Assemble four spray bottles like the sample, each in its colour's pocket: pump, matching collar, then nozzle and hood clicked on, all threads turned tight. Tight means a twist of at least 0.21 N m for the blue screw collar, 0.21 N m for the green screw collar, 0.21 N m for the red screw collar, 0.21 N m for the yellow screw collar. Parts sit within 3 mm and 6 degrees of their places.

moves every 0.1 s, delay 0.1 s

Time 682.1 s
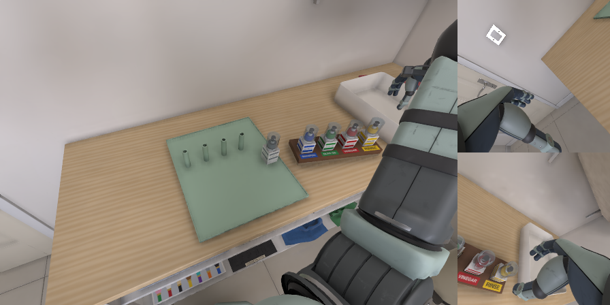C549 R615592376500600500523500597056t513505604i520573605m505573605r492533555e565525305 L373602269501600500554499416081t513510603i518411604m503411605r489410602e434511233 E467548

R479490467e468484494
R483495474e476489494
R487498481e484492494
R493499489e492496497
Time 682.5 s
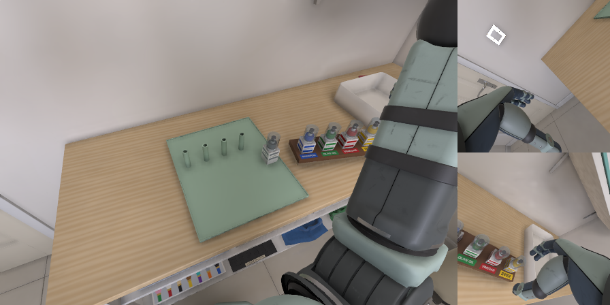C549 R607587364500600500523500597056t513505604i520573605m505573605r492533555e553517301 L373602269501600500554499416081t513510603i518411604m503411605r489410602e435511233 E467548

R498499495
hold
hold
R500499499501500500500
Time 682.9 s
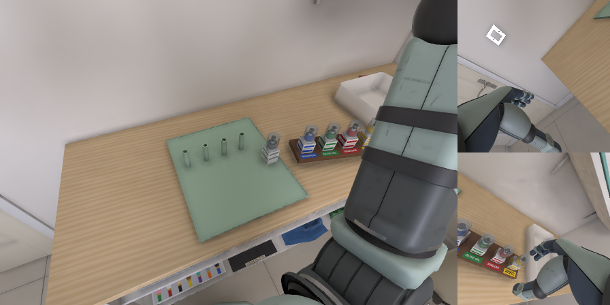C549 R605587361500600499523501597056t513505604i520573605m505573605r492533555e550516300 L373602269501600500553499416081t513510603i518411604m503411605r489410602e435511233 E467548

hold
hold
hold
hold
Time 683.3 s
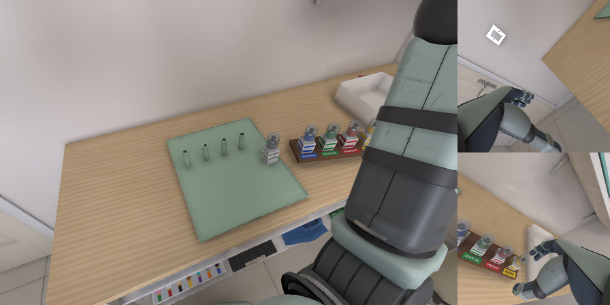C549 R605587361500600500523500597056t513505604i520573605m505573605r492533555e551516300 L373602269501600500553499416081t513510603i518411604m503411605r489410602e435511233 E467548

hold
hold
hold
hold
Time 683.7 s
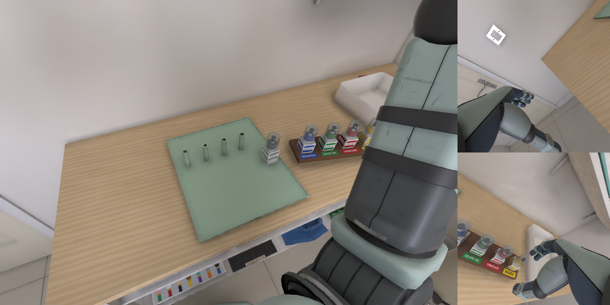C549 R605587361500600500523500597056t513505604i520573605m505573605r492533555e550516300 L373602269501600500554499416081t513510603i518411604m503411605r489410602e435511233 E467548

hold
hold
hold
hold
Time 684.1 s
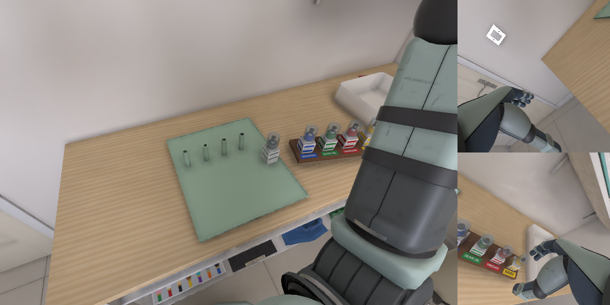C549 R605587361500600500523500597056t513505604i520573605m505573605r492533555e550516300 L373602269501600500554499416081t513510603i518411604m503411605r489410602e435511233 E467548

done
